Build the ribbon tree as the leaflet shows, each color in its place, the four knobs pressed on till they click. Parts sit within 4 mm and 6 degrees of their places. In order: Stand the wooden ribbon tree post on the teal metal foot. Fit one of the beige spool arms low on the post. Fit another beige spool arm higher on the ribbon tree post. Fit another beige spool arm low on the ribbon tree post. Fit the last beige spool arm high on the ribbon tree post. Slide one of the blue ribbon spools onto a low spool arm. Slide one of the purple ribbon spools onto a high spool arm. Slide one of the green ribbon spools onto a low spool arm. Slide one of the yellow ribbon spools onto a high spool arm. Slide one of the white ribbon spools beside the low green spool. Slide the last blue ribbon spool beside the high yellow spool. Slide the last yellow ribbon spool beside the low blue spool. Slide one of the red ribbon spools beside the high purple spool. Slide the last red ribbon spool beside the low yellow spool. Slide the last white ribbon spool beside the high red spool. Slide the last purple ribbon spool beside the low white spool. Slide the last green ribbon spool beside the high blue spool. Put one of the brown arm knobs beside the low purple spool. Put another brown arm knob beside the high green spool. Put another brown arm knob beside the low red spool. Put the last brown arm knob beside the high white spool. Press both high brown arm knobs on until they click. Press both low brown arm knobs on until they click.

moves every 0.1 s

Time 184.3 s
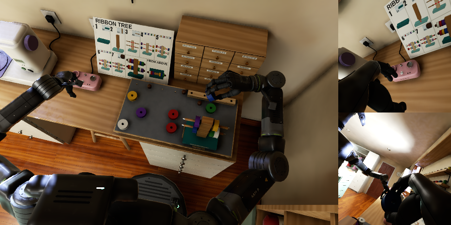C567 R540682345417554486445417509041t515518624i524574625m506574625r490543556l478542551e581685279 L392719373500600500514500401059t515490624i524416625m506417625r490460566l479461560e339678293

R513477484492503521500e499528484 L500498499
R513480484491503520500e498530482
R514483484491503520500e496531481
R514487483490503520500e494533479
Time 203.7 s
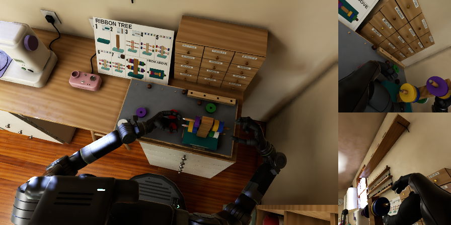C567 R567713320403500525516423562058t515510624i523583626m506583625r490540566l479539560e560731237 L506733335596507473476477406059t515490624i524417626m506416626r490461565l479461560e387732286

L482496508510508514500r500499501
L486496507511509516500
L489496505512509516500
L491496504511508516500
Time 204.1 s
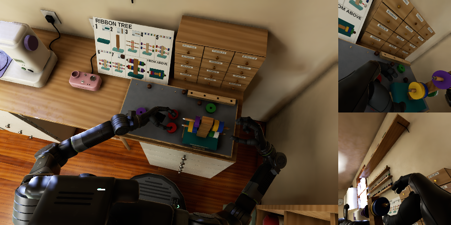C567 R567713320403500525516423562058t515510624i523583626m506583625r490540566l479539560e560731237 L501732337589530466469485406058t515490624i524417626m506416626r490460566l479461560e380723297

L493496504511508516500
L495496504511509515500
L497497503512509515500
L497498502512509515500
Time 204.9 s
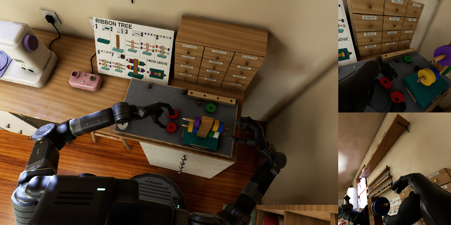C567 R567713320403500525516423562058t515510624i523583626m506583625r490540566l479539560e560731237 L498733339560572465453497412058t515490624i524417626m506416626r490460566l479461560e382710312

L503501499512509515500
L503501498512508515500
L503502497512508515500e516485516
L504503497512508515500
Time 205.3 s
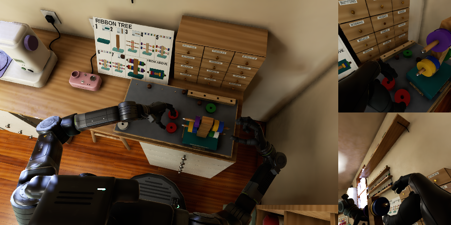C567 R567713320403500525516423562058t515510624i523583626m506583625r490540566l479539560e560731237 L499734339540587473443500418058t515490624i524417626m506416626r490460566l479461560e388705318

L505505497512508515500
L506507496513508515500
L506508495513508515500
L506510495513508515500
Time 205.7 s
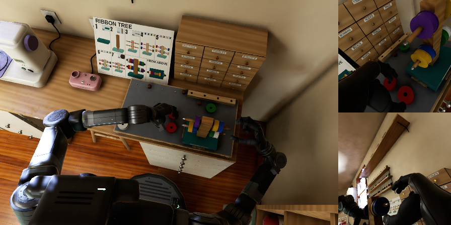C567 R567713320403500525516423562058t515510624i523583626m506583625r490540566l479539560e560731237 L500737338519597485435501424058t515490624i524417626m506416626r490460566l479461560e396701323

L505512495512507514500
L505514495511506512500
L503514497509505510500
L502512498507504507500
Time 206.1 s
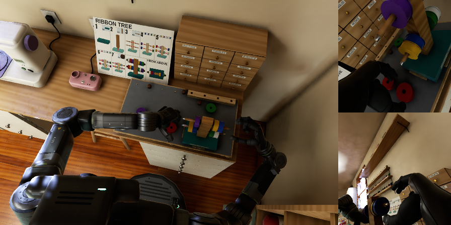C567 R567713320403500525516423562058t515510624i523583626m506583625r490540566l479539560e560731237 L502743337502600498428500430058t515490624i524417626m506416626r490460566l479461560e403700324

L500507498504502504500
hold
hold
hold
hold
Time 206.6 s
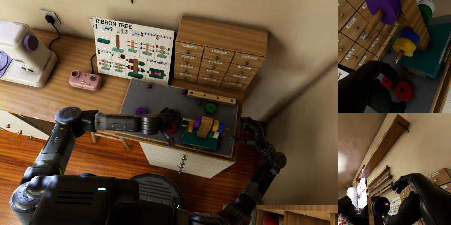C567 R567713320403500525516423562058t515510624i523583626m506583625r490540566l479539560e560731237 L502745337499600502427500431058t515490624i524417626m506416626r490460566l479461560e405700324

hold
hold
L499500499
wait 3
L499508500
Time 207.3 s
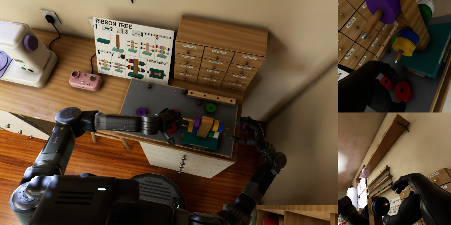C567 R567713320403500525516423562058t515510624i523583626m506583625r490540566l479539560e560731237 L502745337499600502427500431058t515490624i524417626m506416626r490460566l479461560e405700324

L499516500
L499521500e501506496
L499517500
L499511500
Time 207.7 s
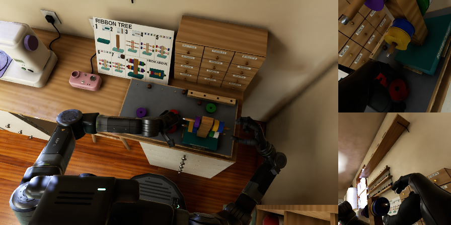C567 R567713320403500525516423562058t515510624i523583626m506583625r490540566l479539560e560731237 L502752337498600502427500431058t515490624i524417626m506416626r490460566l479461560e405702323

L499504499
L499499499500500500500
hold
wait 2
Lt500497500i500503500m500503500
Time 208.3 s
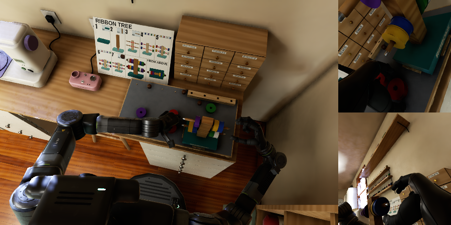C567 R567713320403500525516423562058t515510624i523583626m506583625r490540566l479539560e560731237 L502753337498600502427500432058t515490624i524417626m506416626r490460566l479461560e405703323

Lt500495500i500505500m500505500
Lm500505500
Lt500496500i500505500m501505500
Lt500496500i500505500m501505500
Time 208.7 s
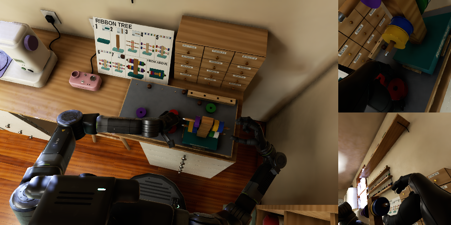C567 R567713320403500525516423562058t515510624i523583626m506583625r490540566l479539560e560731237 L502753337498600502427500432047t515485624i524422626m506422626r490460566l479461560e405703323

Lt500496500i500506500m500506500
Lt500501500i500502500m500502500
Lt501490498i499505499m500505498r500500499l500500499
Lt502478496i499509498m500509497r500500497l501500497
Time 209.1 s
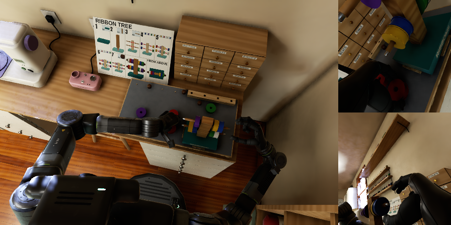C567 R567713320403500525516423562058t515510624i523583626m506583625r490540566l479539560e560731237 L502753337498600502427500432044t515484624i524425625m507425625r490460565l479461559e405703323

Lt502469493i498513497m499513496
L499498500t502471493r500500497
L499488500t502470493i498515497m499515496r500500497l501500497
L499478500500500499500
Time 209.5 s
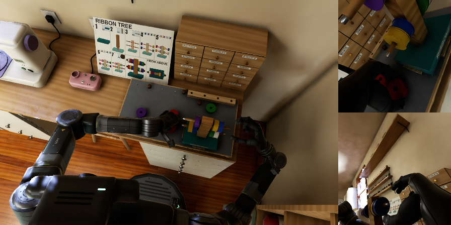C567 R567713320403500525516423562058t515510624i523583626m506583625r490540566l479539560e560731237 L502750337498600502427500431042t515482624i523426625m506425625r491460561l479461556e405702323

L498476500498499494500t502471492r500500497
L496481499496497489500r499500497l500500498
L494484499494496484500
L494485498493495482500
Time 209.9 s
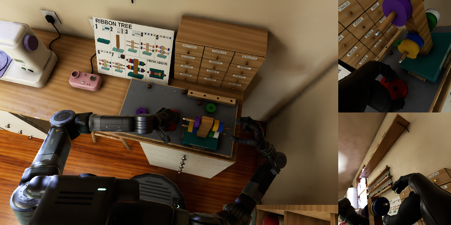C567 R567713320403500525516423562058t515510624i523583626m506583625r490540566l479539560e560731237 L501743336514599497430507429042t515482624i523425625m505425625r490460558l479461553e399702322

L493485499492495480500r500499498l500499498
L494484499492495479500
L494484499492496479500e472509487
L495483499491496480500
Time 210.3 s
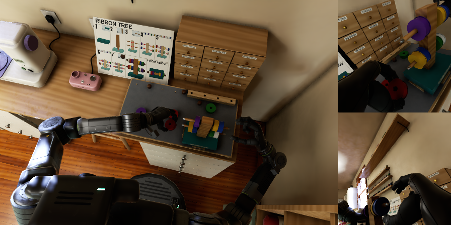C567 R567713320403500525516423562058t515510624i523583626m506583625r490540566l479539560e560731237 L500737336540591488438517423042t515482624i523425625m505425625r490459557l479460552e388706317

L495483499491496480500t501471492r500498500l500499499
L496483499491496480500
L496484499491496480500
L496484500490496480500r499499499l500499500
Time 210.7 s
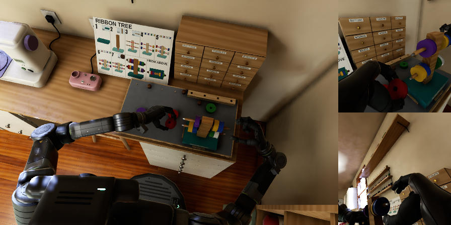C567 R567713320403500525516423562058t515510624i523583626m506583625r490540566l479539560e561731237 L500730335563576480448522418042t514482624i523426625m505425626r490458557l478459551e380710311

L497483500490496479500
L498483500490496479500
L499484500490496480500
L500485501490496481500
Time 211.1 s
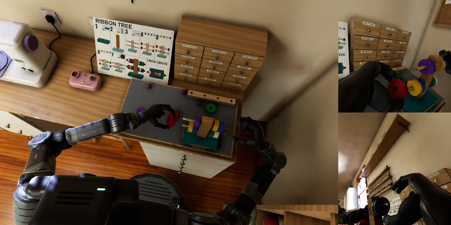C567 R567713320403500525516423562058t515510624i523583626m506583625r490540566l479539560e561731237 L500723335581553475458523412042t514482624i523426625m505425626r489457556l478458551e376715305

L501485500490496480500
L502485500490496480500
L504486500490496480500
L506486499490497481500
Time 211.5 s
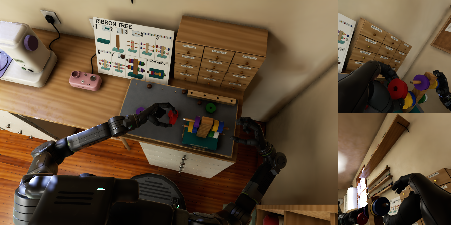C567 R567713320403500525516423562058t515510624i523583626m506583625r490540566l479539560e561731237 L502717335593527475468521407042t514482624i523426625m505425626r489457556l478458551e378722297

L507488498489497482500
L508491498490497483500
L508495499492497486500
L507497499494497490500
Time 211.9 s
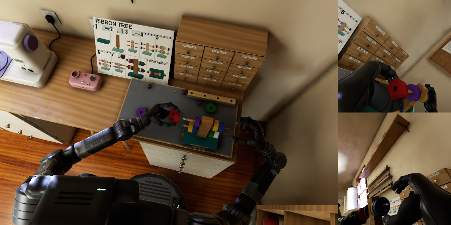C567 R567713320403500525516423562058t515510624i523583626m506583625r490540566l479539560e561731237 L506713334597505476475515404042t514482624i523426625m505425626r489457556l478458551e383729291

L504499499497498494500
hold
hold
hold
L501499499
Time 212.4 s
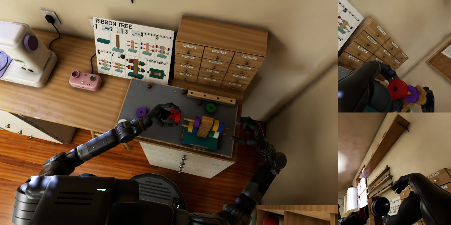C567 R567713320403500525516423562058t515510624i523583626m506583625r490540566l479539560e560731237 L506713334597501477477514404042t514482624i523426625m505425626r489457556l478458551e386731288

L503498499
L505498498
R499499500 L505498499500499501500
L505499499
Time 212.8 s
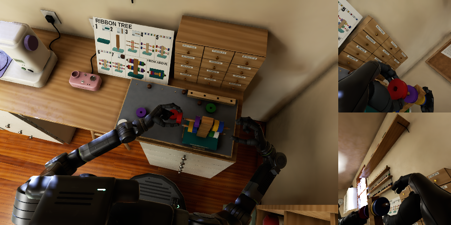C567 R567713320403500525516423562058t515510624i523583626m506583625r490540566l479539560e560731237 L508712334597501477478514404042t514482624i523426625m505425626r489457556l478458551e388732287

L505499498
L505499498
L505499499
L505499499
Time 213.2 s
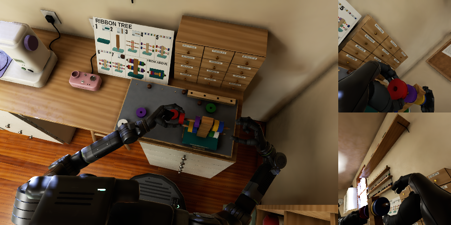C567 R567713320403500525516423562058t515510624i523583626m506583625r490540566l479539560e560731237 L511712333598502478478514403042t514482624i523426625m505425626r489457556l478458551e391734286

L505499499
L505499499
L505499499
L505499499
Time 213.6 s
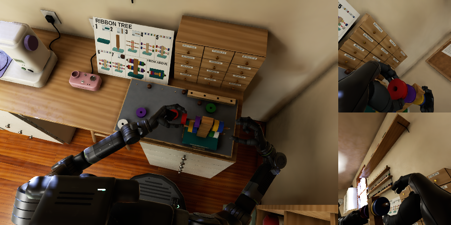C567 R567713320403500525516423562058t515510624i523583626m506583625r490540566l479539560e560731237 L513712333598502478478514403042t514482624i523426625m505425626r489457556l478458551e393734285

L505499499500501501500
L505499499
L505499499
L505499499
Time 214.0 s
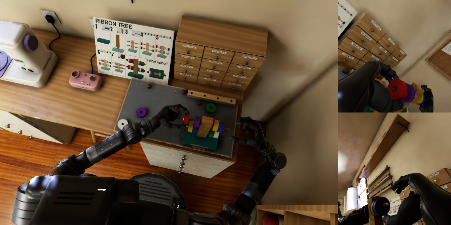C567 R567713320403500525516423562058t515510624i523583626m506583625r490540566l479539560e560731237 L515712332597503477477514404042t514482624i523426625m505425626r489457556l478458551e395735286

L505499499
L505499499
L505499499
L505499499
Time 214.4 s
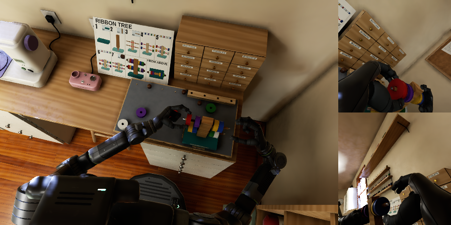C567 R567713320403500525516423562058t515510624i523583626m506583625r490540566l479539560e560731237 L518712332597503477477514404042t514482624i523426625m505425626r489457556l478458551e398735285

L505499499
L505499499
L505499499
L504499499
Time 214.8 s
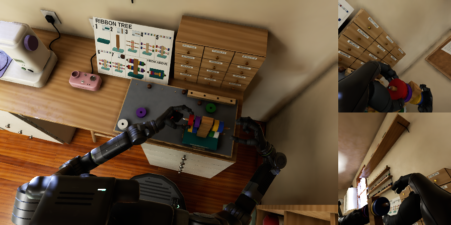C567 R567713320403500525516423562058t515510624i523583626m506583625r490540566l479539560e560731237 L520712331597503477477514404042t514482624i523426625m505425626r489457556l478458551e401736285

L503499499
L502499499
L501499500500500501500
hold
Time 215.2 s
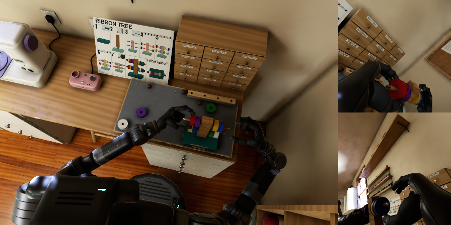C567 R567713320403500525516423562058t515510624i523583626m506583625r490540566l479539560e560731237 L521712331597503477477514404042t514482624i523426625m505425626r489457556l478458551e402736284

L499499500
hold
hold
hold
hold
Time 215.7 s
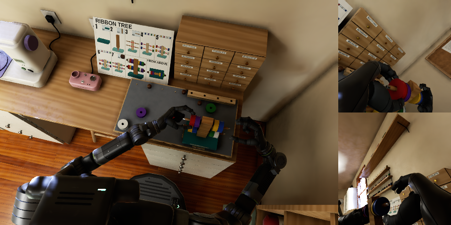C567 R567713320403500525516423562058t515510624i523583626m506583625r490540566l479539560e560731237 L521712331597504477477514404042t514482624i523426625m505425626r489457556l478458551e402736284

Lt501477494i499512497m501512496
Lt500491499i500505500m500505499
Lt500501500i500499500m500499500
Li500498500
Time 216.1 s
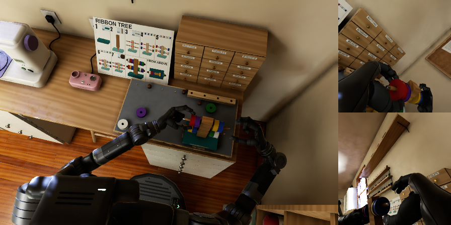C567 R567713320403500525516423562058t515510624i523583626m506583625r490540566l479539560e560731237 L521712331597503477477514404045t514484624i524425626m506424626r489457556l478458551e402736284

Lt501501500i500498500m500498500
Lt500501500i500498500m500498500
Lt500505500i500495500m500495500r500500501l500500501
Lt501507500i500493500m500493500r500502504l501502503
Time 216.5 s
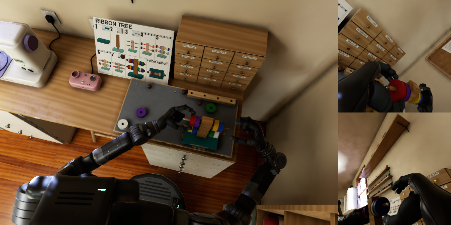C567 R567713320403500525516423562058t515510624i523583626m506583625r490540566l479539560e560731237 L521712331597503477477514404052t514487624i524421626m506420626r490457556l478458551e402736284

Lt501505500i500495500m500495500r500501503l501503504
Lt501502500r500502506l500501503
L498500501l500500502
L487499503r500500504l500500502
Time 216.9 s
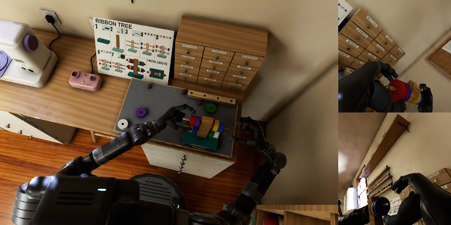C567 R567713320403500525516423562058t515510624i523583626m506583625r490540566l479539560e560731237 L521712331597503477477514404059t515490624i524417626m506417626r490460563l478460555e402736284

L474499506t500499500r500500502
L462499509r500500502l501500502
L457500511501501501500r500500502
L456501513503501506500l501500502e450473521
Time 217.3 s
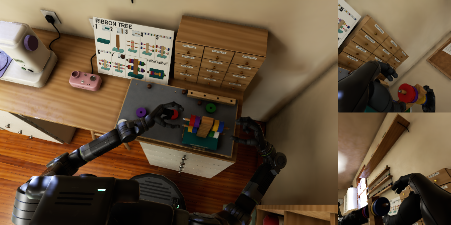C567 R567713320403500525516423562058t515510624i523583626m506583625r490540566l479539560e560731237 L507712334597505477476514404058t515490624i524417626m506417626r490459565l478460557e389732287

L459503515505502512500r500500501
L468506515506502517500
L478508514507502520500l500500501
L488510512507502520500
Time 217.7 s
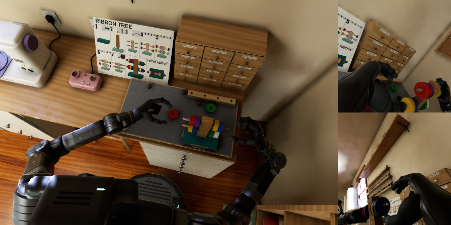C567 R567713320403500525516423562058t515510624i523583626m506583625r490540566l479539560e560731237 L496716340593528476471516406058t515490624i524417626m506417626r490460566l478460559e374720297

L494510512507502521500
L499511512507502521500
L502511511507503521500
L505512510507503520500
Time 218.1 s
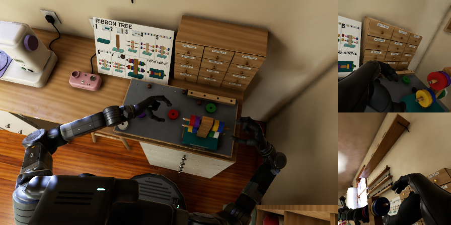C567 R567713320403500525516423562058t515510624i523583626m506583625r490540566l479539560e560731237 L495721344581554477464516408058t515490624i524417626m506417626r490460566l478460559e373711306

L506511510507502520500
L507511509507502521500
L508511509507502521500
L510512509506502520500
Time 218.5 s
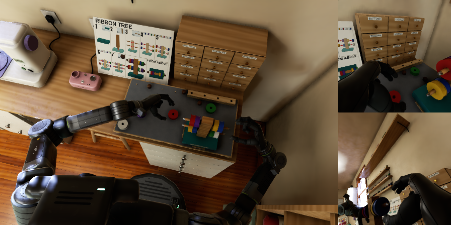C567 R567713320403500525516423562058t515510624i523583626m506583625r490540566l479539560e560731237 L498727348563576481457513411058t515490624i524417626m506417626r490460566l478460559e380706314

L510513509506502520500e527484521
L510514508506502521500
L510513507507503521500
L510515507507503521500
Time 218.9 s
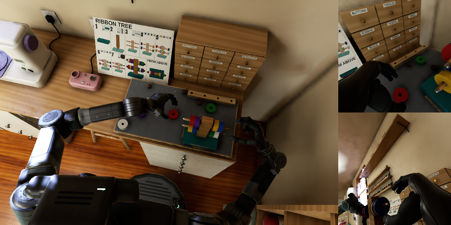C567 R567713320403500525516423562058t515510624i523583626m506583625r490540566l479539560e560731237 L501733351539591486451508413058t515490624i524417626m506417626r490460566l478460559e391701322

L510516506507503520500
L509518505506502519500
L508519504505502518500
L505519503504502514500
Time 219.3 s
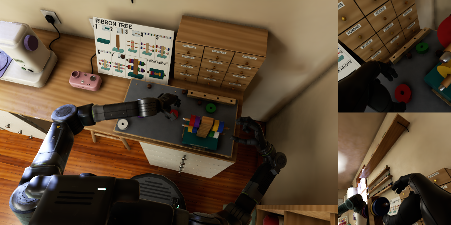C567 R567713320403500525516423562058t515510624i523583626m506583625r490540566l479539560e560731237 L504741354515599492447501415058t515490624i524417626m506417626r490460566l478460559e403697326

L502516502504501510500
L500510500502500505500
L500504499501500502500
L499500499
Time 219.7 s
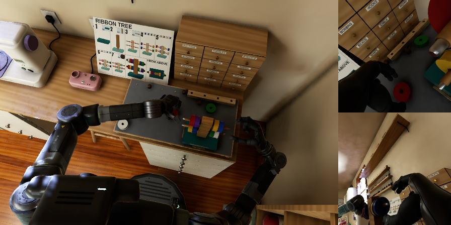C567 R567713320403500525516423562058t515510624i523583626m506583625r490540566l479539560e560731237 L504745354508600495447500415058t515490624i524417626m506417626r490460566l478460559e408697326

hold
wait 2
L499508500
L499516500e502505498
L499521499e502507497
